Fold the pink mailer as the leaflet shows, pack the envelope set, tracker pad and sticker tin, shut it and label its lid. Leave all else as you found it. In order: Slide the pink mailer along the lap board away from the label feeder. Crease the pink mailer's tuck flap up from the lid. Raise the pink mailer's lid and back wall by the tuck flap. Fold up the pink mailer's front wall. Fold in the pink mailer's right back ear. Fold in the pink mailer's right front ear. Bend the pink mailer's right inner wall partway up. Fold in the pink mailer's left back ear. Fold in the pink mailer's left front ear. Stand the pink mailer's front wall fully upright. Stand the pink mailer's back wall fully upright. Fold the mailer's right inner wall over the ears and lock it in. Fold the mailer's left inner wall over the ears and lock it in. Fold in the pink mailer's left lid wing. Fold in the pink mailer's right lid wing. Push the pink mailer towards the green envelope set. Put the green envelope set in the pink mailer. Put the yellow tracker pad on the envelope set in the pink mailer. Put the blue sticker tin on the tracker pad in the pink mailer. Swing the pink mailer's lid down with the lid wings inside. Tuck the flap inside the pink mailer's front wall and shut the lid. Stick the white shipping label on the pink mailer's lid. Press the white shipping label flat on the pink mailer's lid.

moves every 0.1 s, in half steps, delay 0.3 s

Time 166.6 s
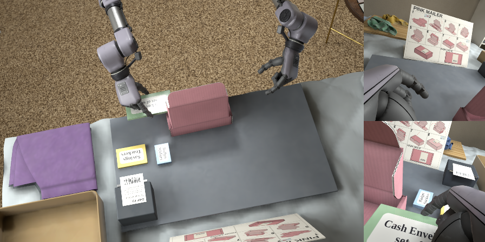C560 R443853471540592506509503400055t514500625i525596626m505544563r488543556l472540551e410799572 L544843480425564484473493596050t515498624i524409626m505457575r489460566l473462560e546805587

R598502508
R587502501
R561502495
R539500494
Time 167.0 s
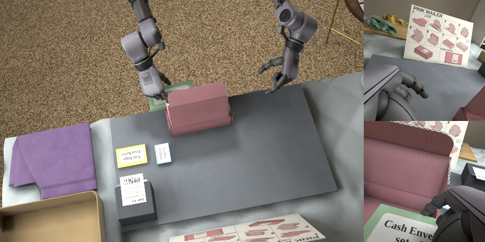C560 R466853479540591506509503400055t514500625i525596626m505544563r488543556l472540551e439805581 L544843480425564484473493596050t515498624i524409626m505457575r489460566l473462560e546805587

R519500497t503511501m500501500
hold
hold
hold
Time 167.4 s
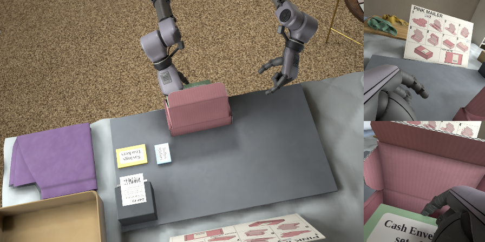C560 R478853478540591506509503400055t514500625i525596626m505544563r488543556l472540551e451805580 L545843480425564484473493596050t515498624i524409626m505457575r489460566l473462560e546805587

hold
R507500483
R515500464t500511500
R522502449
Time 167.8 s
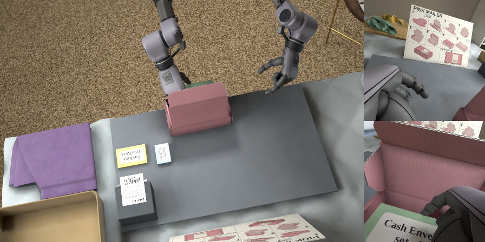C560 R478854478540591506510503400055t516500625i525596626m505545563r488543556l472540551e451805580 L544843480425564484473493596050t515498624i524409626m505457575r489460566l473462560e546805587

R522506449
R514514464
R507524479
R501542492
